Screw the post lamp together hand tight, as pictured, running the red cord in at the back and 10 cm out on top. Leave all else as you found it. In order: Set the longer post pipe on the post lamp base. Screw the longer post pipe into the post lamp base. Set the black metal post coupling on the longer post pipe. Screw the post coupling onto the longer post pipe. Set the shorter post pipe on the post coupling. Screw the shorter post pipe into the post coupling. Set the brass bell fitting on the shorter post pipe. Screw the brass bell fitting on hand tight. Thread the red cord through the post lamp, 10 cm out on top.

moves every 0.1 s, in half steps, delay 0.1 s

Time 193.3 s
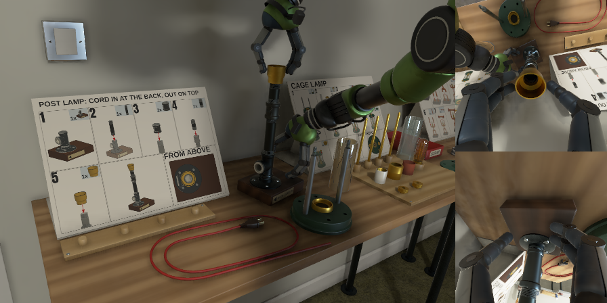C522 R543599474459591490568523430060t500461645i512538646m488538647e594507396 L531529462500600500404500472049t500534645i512468647m488467647e527463384

L500500498500502500500i500505500
Ri500516502 L500500498500504500500t500496500i500505500m500505500
Lt500499500i500501500m500501500
L500500498500506500500t500492499i500506499m500506499
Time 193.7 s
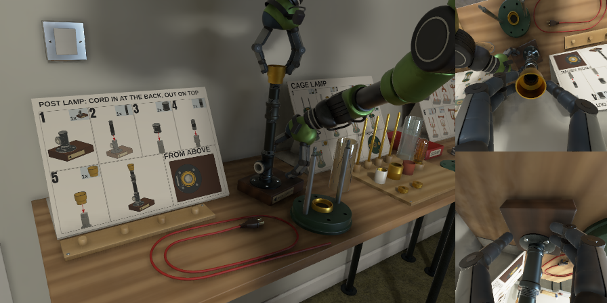C522 R543599474459591490568523430060t500461645i512538646m488538647e594507396 L532529462500600500404500473041t500530645i512472647m488472647e527463384

L500500498500512500500t500484496i500512497m500512497
L500500500500540500500t500478493i500517495m500517495
L500500500500574500500t500483494i500514496m500514496
L500500500500606500500t500484496i500513497m500513497
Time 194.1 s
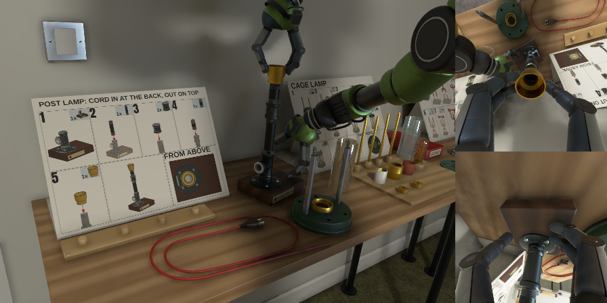C522 R543599474459591490568523430060t500461645i512538646m488538647e594507396 L532530462500600500401500484036t500527645i512474646m488474646e527466383

L500500500502624500500t500487497i500511498m500511498
L500500498502634500500t500488497i500510498m500509498
L500500498502636502500t500489497i500508498m500508498
L500500500502638502500t500490498i500507498m500507498
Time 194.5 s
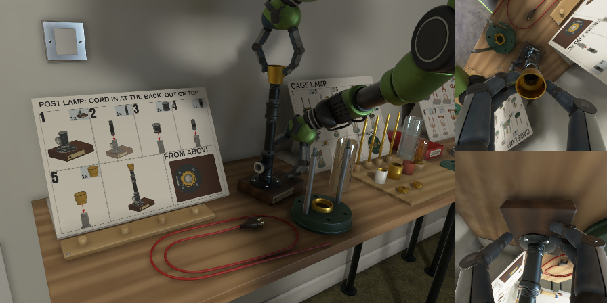C522 R543599474459591490568523430060t500461645i512538646m488538647e594507396 L532530462501600499411501546037t500528645i512474646m488474647e525481373

L500500500502638502500t500491498i500506498m500506498
L498500500502638500500i500506499
L500500500504630499500t500492499
L498500502504596499500t500491498m500506499
